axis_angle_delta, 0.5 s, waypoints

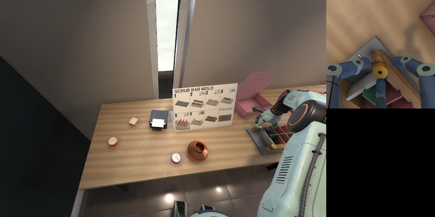R 549 -340 74, 0 0 -100, 59 -81 0, 43, tips 0 -29 146, 25 15 146, -26 15 146. Base. Head 8 50. Camera 49 221 746, 64 9 -77, 14 -99 0

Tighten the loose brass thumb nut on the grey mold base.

position: 0.0 0.0 0.0; rotation: 0.00 0.00 1.00 62.0; gripper: 4.3; thumb: 0.0 0.0 0.1; index: 0.0 0.0 0.0; middle: 0.0 0.0 0.0
base: 0.0 0.0 0.0
